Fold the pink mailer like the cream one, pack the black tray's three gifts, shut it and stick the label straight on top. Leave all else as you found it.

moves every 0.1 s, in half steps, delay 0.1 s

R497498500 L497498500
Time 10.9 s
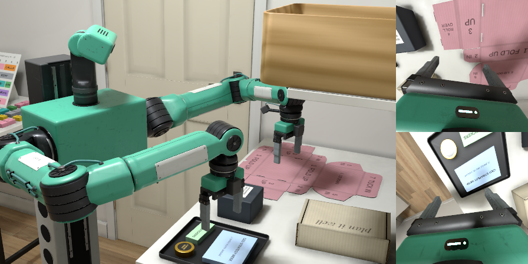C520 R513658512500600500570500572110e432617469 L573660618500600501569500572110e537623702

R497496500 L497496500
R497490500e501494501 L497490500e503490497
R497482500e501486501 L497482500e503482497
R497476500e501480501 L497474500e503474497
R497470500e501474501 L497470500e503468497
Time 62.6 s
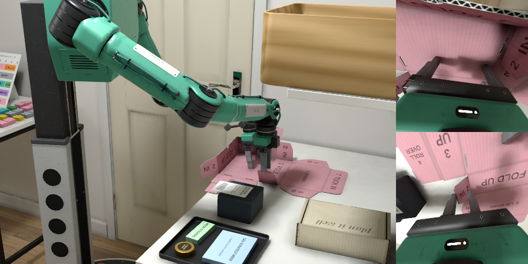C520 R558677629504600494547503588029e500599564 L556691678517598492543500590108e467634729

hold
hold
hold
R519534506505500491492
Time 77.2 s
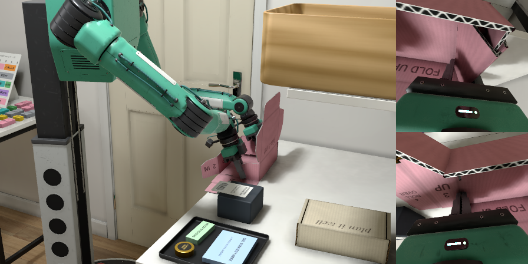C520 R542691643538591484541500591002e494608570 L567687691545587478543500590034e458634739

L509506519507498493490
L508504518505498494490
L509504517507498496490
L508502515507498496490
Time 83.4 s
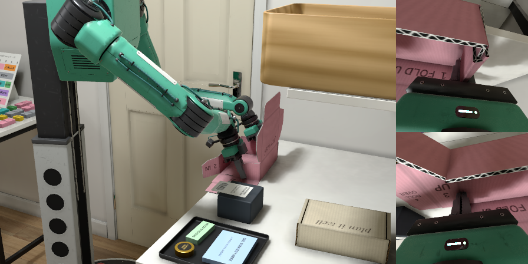C520 R542691643538591484541500591002e494608570 L569689695545587479542500591009e458633741

L501500499
L501502499501500499510
L503524500498500493503
L503552503497500486500
L499560504498500490500
L496562504
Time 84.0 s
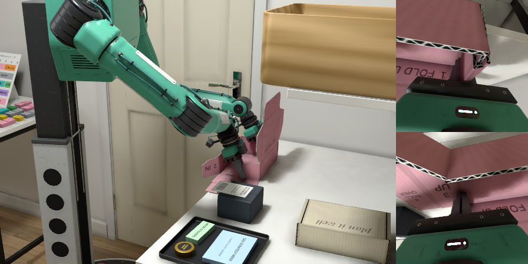C520 R542691643538591484541499591002e494608570 L569689694550584478542498591012e457634740

L496560504
hold
hold
hold
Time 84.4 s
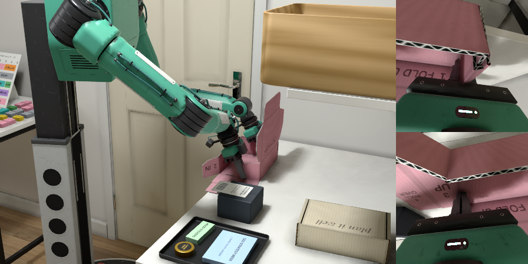C520 R542691643538591484541499591002e494608571 L569689695548586480542498591013e458634740

L503522503498500487487
L507496501500500486500
L507490501498498485500
hold
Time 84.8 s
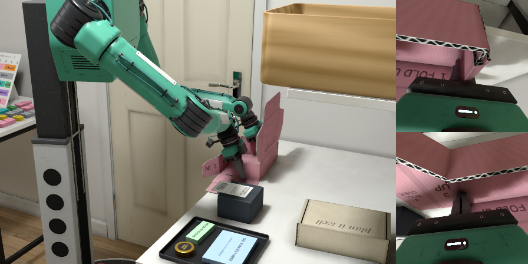C520 R542691643538591484541499591002e494608570 L569689695547586481542497591010e458634740

hold
hold
hold
hold
hold
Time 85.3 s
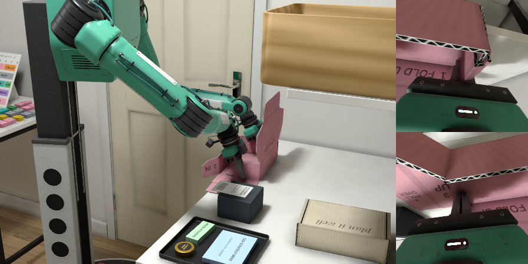C520 R542691643538591484541499591002e494608570 L569688695548586480541498591009e457634740

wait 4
L507498501500500489515
L507496501495500490500
L504496501494500492500
L501498499496500496500
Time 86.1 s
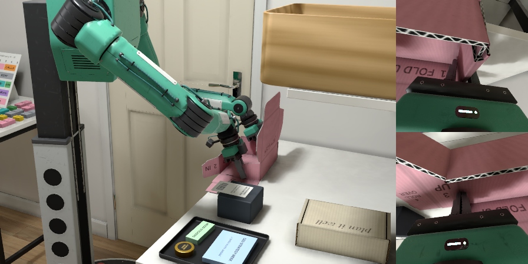C520 R542691643538591484541500591002e494608570 L570687695550584479541499591024e456634741

L501500499497500497500
hold
hold
L486490506494500489500
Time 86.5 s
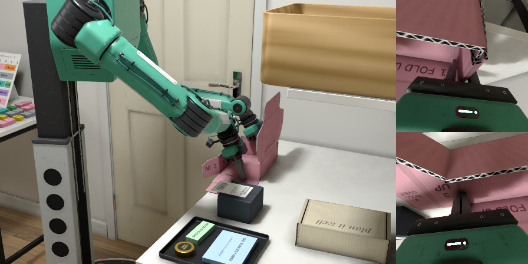C520 R542691643538591484541500591002e494608570 L570687695551583477541500591024e456634741

L471482514489500476500
L460482517489500473500
L460486517491500478500
L468494514492500485500
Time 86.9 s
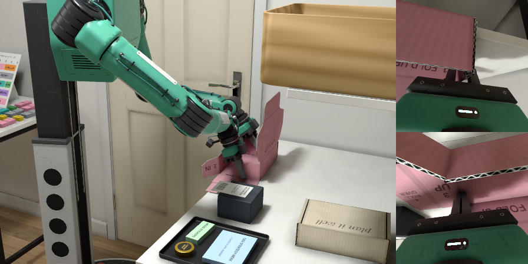C520 R542691643538591484541500591002e494608570 L564684697561574472541500591024e445634746

L479500511494500489500
L487512505
L497520500500500497500
L507514496
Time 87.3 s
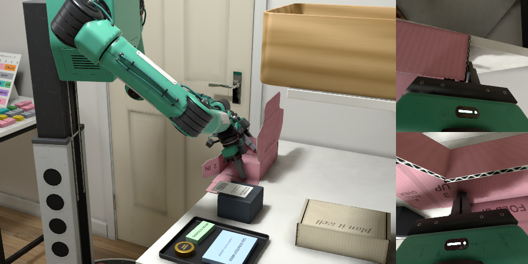C520 R542691643538591484541500591002e494608570 L559684700568567469541500591024e436633749

L511508494
L515504492
L515504492
L512504492
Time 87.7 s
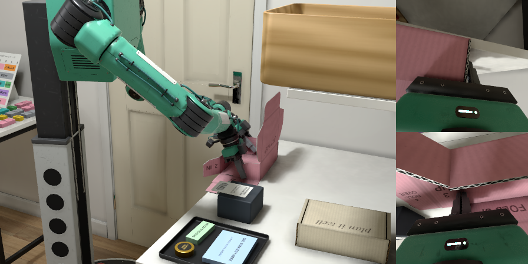C520 R542691643538591483541500591002e494608570 L560686699568567469541500591024e438633749

L508504494
hold
hold
L505504494500498500476
L504504496500500500500
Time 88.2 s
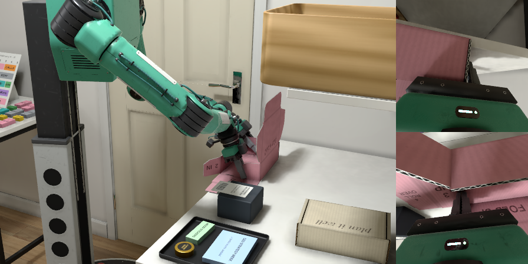C520 R542691643538591483541500591002e494608570 L561686699568567469542501591024e439633749

L506506497503500500500
hold
hold
L506506500500500500500
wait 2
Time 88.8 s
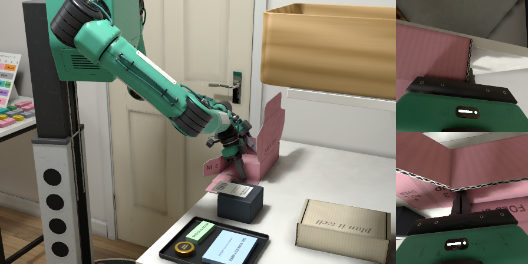C520 R542691643538591483541500591002e494608570 L561686698567567468543500590008e439633749

L501500499
hold
hold
hold
L501504501506500508508
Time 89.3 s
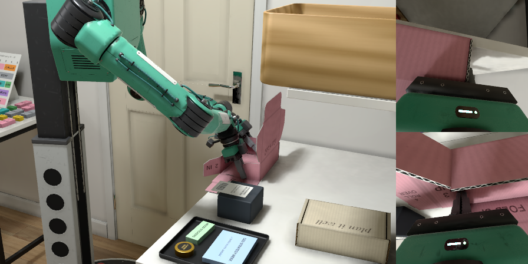C520 R542691643538591483541500591002e494608570 L561686698567567468543500590008e439633749

L503508503510498515500
L502508504513498521500
L500508503513498521500
L499508504513498521500
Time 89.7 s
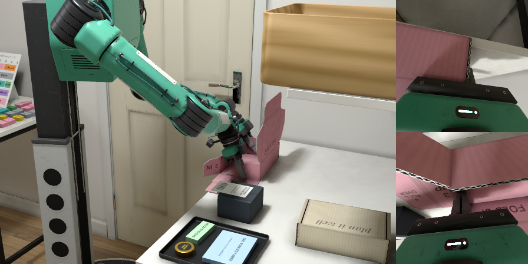C520 R542691643538591483541500591002e494608570 L560686699560575472543500590009e442633749

L500506503513498518500
L507510501510498512500
L514514497
L518520495
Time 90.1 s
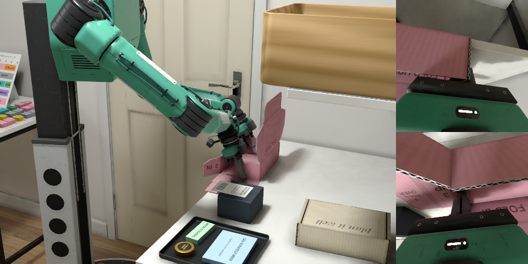C520 R542691643538591483542500591002e494608570 L560687699551583476543499590010e447633748

L521526495
L520536496
L515546498
L513546498
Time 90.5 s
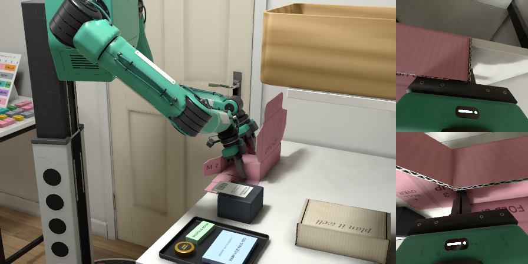C520 R542691643538591483542499591003e494608571 L562688698550583476544499590010e450633746

hold
hold
hold
L511550500501500496500
L507556501501502496500
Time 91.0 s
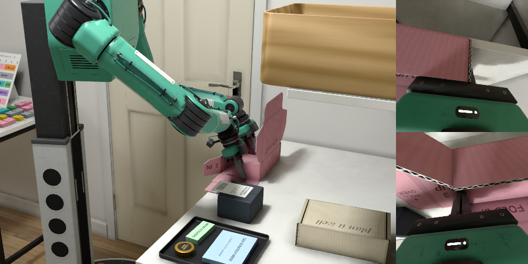C520 R542691643538591483542499591003e494608571 L562689698549584477544499590010e451633746

L506556503
L507556501
hold
hold
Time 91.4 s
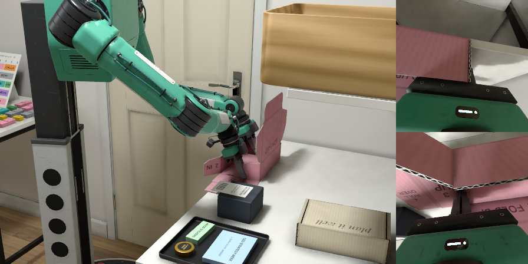C520 R542691643538591483542499591003e494608571 L562689698548585478545498589010e452632746

L507554501497502486510
L507552501495502482500
L504552501495500485500
hold
